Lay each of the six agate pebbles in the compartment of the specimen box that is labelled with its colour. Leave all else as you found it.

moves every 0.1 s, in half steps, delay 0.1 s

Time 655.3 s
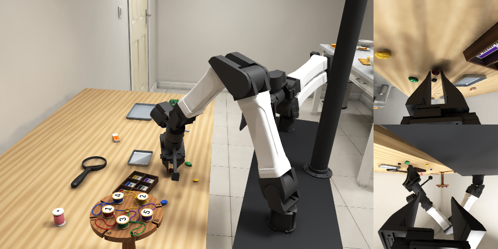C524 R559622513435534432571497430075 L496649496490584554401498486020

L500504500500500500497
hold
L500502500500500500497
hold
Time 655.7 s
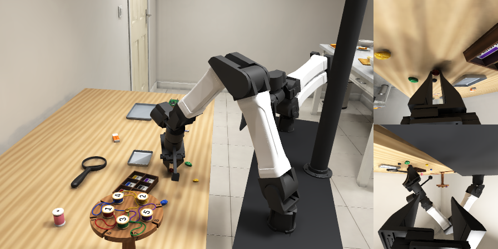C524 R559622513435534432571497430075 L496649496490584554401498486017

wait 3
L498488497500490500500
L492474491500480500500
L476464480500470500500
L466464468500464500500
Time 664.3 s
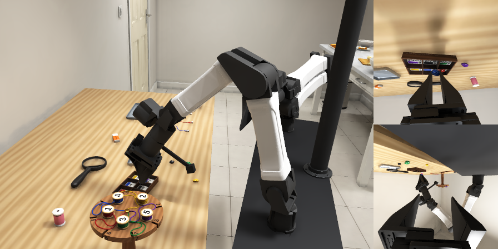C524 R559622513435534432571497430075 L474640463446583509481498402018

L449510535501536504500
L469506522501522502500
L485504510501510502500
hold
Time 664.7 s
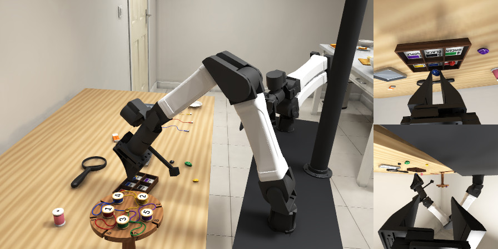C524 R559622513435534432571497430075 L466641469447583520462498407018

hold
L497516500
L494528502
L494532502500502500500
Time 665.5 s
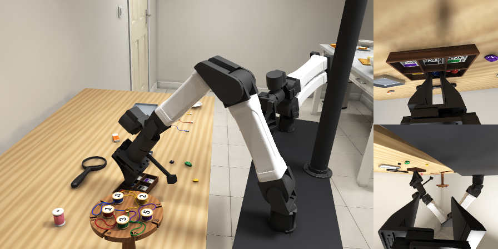C524 R559622513435534432571497430075 L464648469447582520462498408018

hold
hold
L498502501502500499507
hold
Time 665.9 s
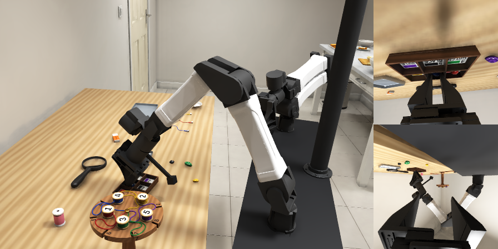C524 R559622513435534432571497430075 L465648469447582520462498408020

hold
L500500500500500500500
L500492500
L503474500
L514454502500506500500
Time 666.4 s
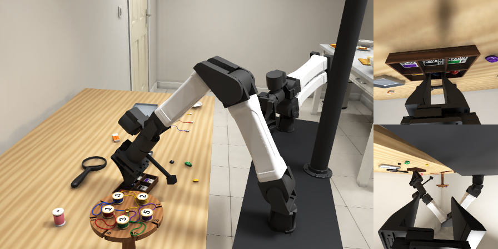C524 R559622513435534432571497430075 L464648469447582520462498408025

L529438507499518498500
L554440511499528498500
L585456514498532497500
L608476515498534497500
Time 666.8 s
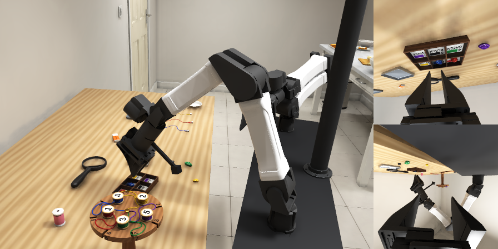C524 R559622513435534432571497430075 L471637471450583526450498413025

L616492517498534497500
L620502519499534498500
L620508519499532498500
L616514517499534498500
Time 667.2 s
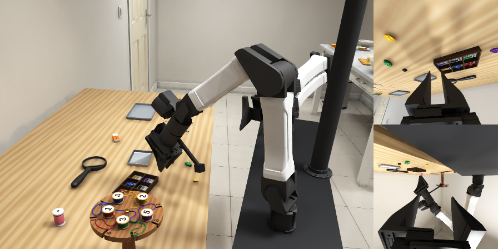C524 R559622513435534432571497430075 L490635474458584534435498424025

L609520517498534497500
L598524515499532498500
L581524512497530500500
L556518507497522500500
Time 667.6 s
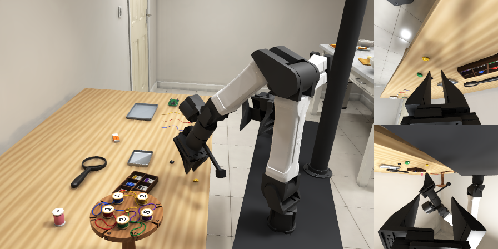C524 R559622513435534432571497430075 L513639478468585542419498442025

L529510504500512500500
hold
hold
hold
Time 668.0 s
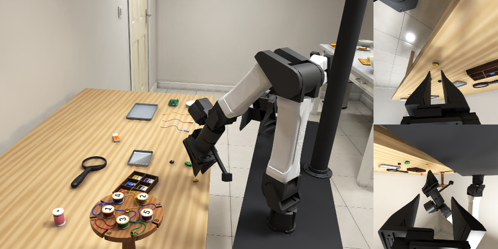C524 R559622513435534432571497430075 L519641478471585544415498448025

L496512508500502500507
L490526514
L489536515
L492536513
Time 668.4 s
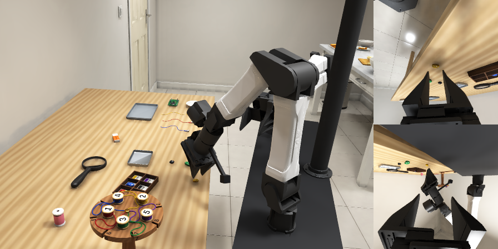C524 R559622513435534432571497430075 L518644480472585544414498448032

L494530509
L498522504
hold
hold
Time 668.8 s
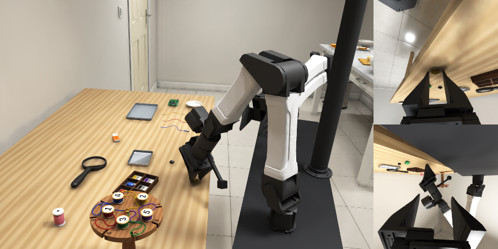C524 R559622513435534432571497430075 L516649481472585544415498448032

hold
L501502502500500500497
L501500502
hold
L499500498500500500497
hold
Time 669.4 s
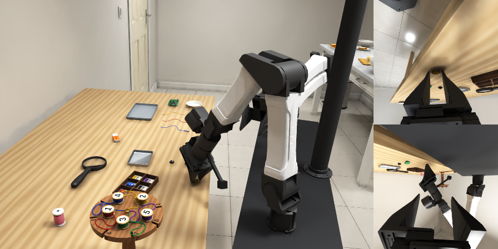C524 R559622513435534432571497430075 L517649481472585544414498448029

L500500500500500500497
hold
L500500500500500500497
hold
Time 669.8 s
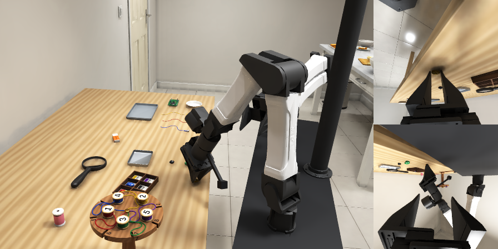C524 R559622513435534432571497430075 L517649481472585544415498448023

L500500500500500500497
hold
hold
L490484500500494500500
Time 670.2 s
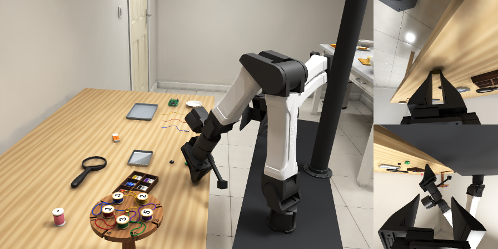C524 R559622513435534432571497430075 L517649481472585544415499448019

L477466499501484502500
L453456499501474502500
L430456498501468502500
L408464498502466503500
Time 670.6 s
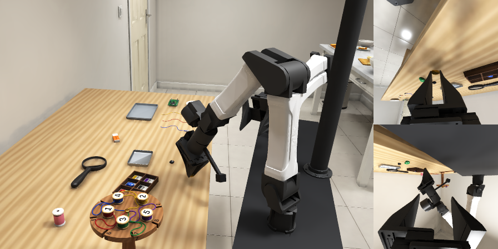C524 R559622513435534432571497430075 L512644481467585542419498441019

L393474497502464503500
L385488495501464502500
L382498495501464502500
L386504494501464502500
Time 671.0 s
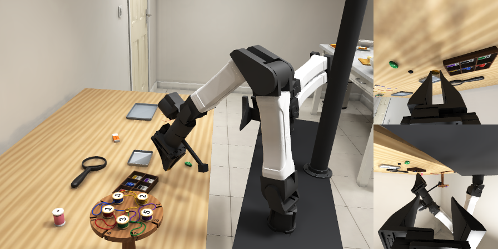C524 R559622513435534432571497430075 L490639481456584533437498422019

L398506493501464502500
L418510494501468502500
L438512495501472502500
L463510496500482500500
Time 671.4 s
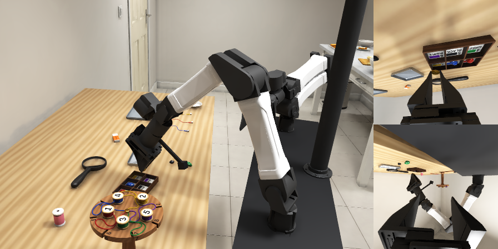C524 R559622513435534432571497430075 L472640479449582524456498410019

L484504499
L497502500500496500500
L500500500
hold
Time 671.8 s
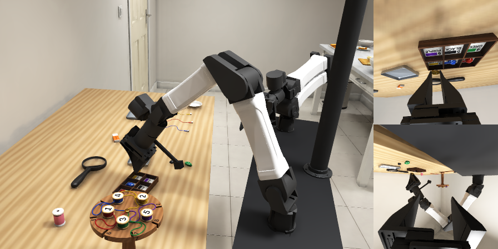C524 R559622513435534432571497430075 L469641479447582521461498408019

L499504498
L496516501
L494528502
L494532502
L496530501
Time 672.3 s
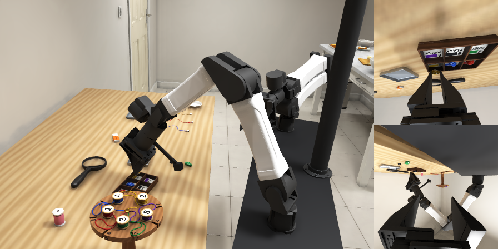C524 R559622513435534432571497430075 L469642479447582520461498408019

L497522500
L500514500
hold
L499504498
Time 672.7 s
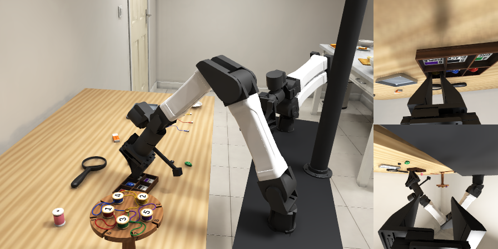C524 R559622513435534432571497430075 L468647479447582520461498408019

hold
hold
L500502500500498500506
hold
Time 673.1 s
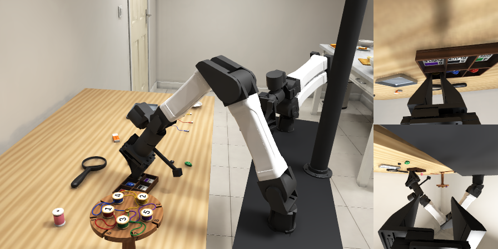C524 R559622513435534432571497430075 L468648480447582520461498408019

hold
hold
L500498500
L500484500
L503466500
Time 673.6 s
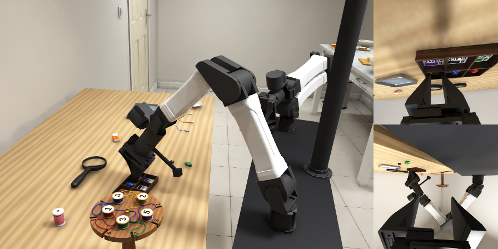C524 R559622513435534432571497430075 L468648480447582520462498408025

L515446507500498500500
L533438516500496500500
L559446532500494500500
L581462546500492500500
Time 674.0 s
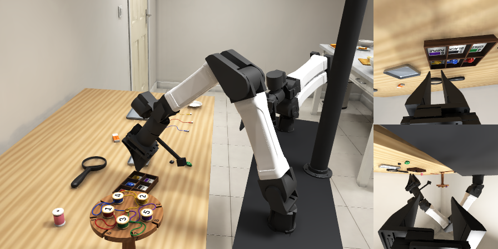C524 R559622513435534432571497430075 L471639481447582520463498407025

L593480553497492500500
L598494554497494500500
L600506552499494498500
L601514551499494498500
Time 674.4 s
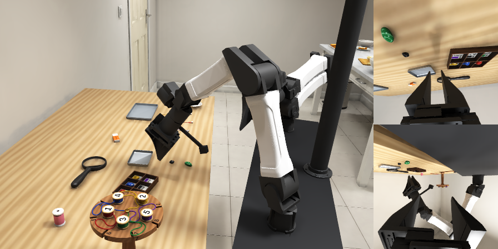C524 R559622513435534432571497430075 L490635492446583516467497406025

L595520546500492500500
L589522543500492500500
L577524537
L561524528497496500500
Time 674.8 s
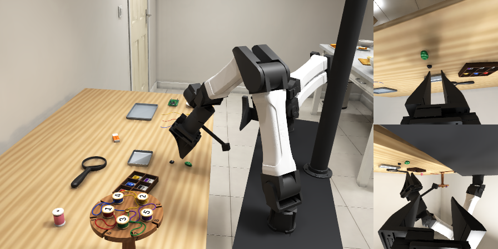C524 R559622513435534432571497430075 L507638501446583514471498404025

L536516516497496500500
L516508506
hold
hold
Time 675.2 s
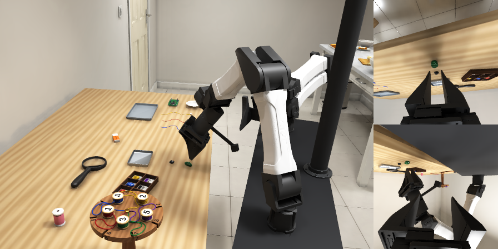C524 R559622513435534432571497430075 L513641504446583513473497404025

L491516501500500500508
L486530505
L483536507503500500500
L485534506
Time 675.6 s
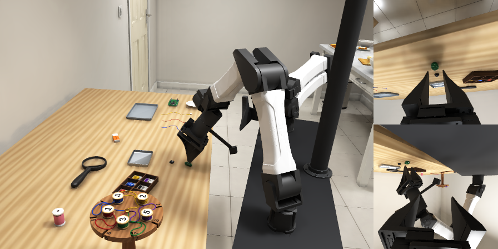C524 R559622513435534432571497430075 L512644505446583513473497404033

L491528504
L497522502
L500514500
hold
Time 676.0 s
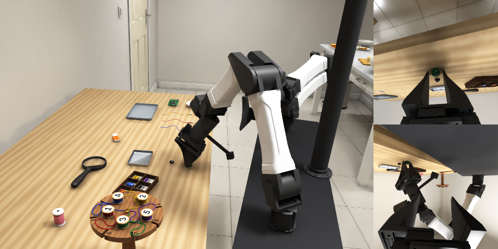C524 R559622513435534432571497430075 L510649505446583514473498404033

hold
L502502499500500500497
L500500500500500500496
L500502500
L501502502500502500497
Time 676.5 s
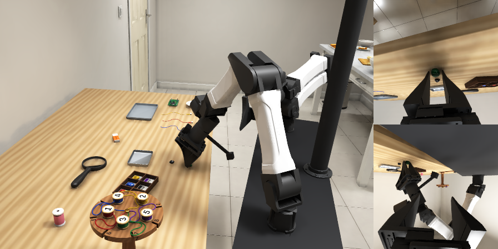C524 R559622513435534432571497430075 L510649505446583514473498404029

hold
L502502499499500498497
L502502499
L502502499500500500497
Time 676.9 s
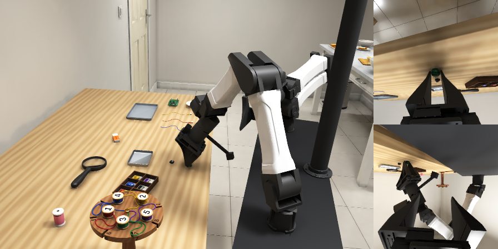C524 R559622513435534432571497430075 L510649505446583514473498404023

hold
L499502498500500500497
hold
hold
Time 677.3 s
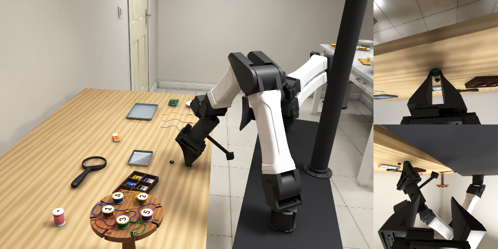C524 R559622513435534432571497430075 L510649505446583514473498404019

hold
L496484491
L488466479499502498500
L470458460500504500500
L451460439500506500500
L437470420500506500500
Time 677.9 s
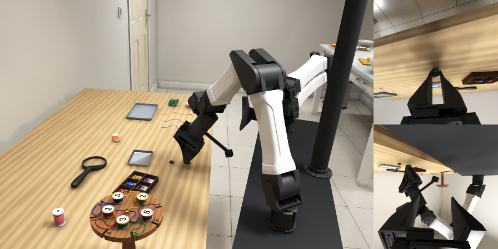C524 R559622513435534432571497430075 L507644502446583514472498404019

L428480411500506500500
L424488404499506498500
L423492400499506498500
L425496399500508500500
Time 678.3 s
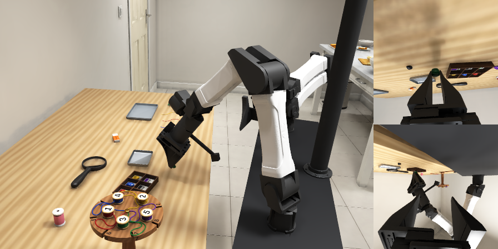C524 R559622513435534432571497430075 L494640485447583516469498405019

L425500399
L428504407502506499500
L435506416502506499500
L448508432500506500500
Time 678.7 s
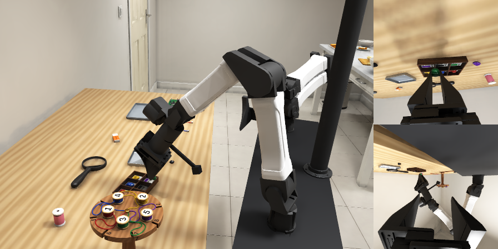C524 R559622513435534432571497430075 L482639469447583518465498406019

L461508447500506500500
L476506468
hold
hold
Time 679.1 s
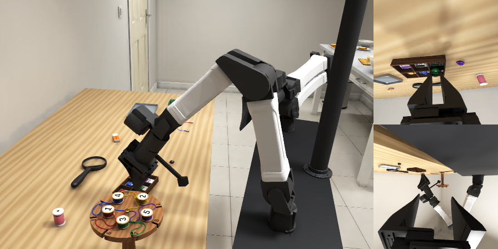C524 R559622513435534432571497430075 L473641456449583520462498408019

hold
L494514502
L491526504
L492532506
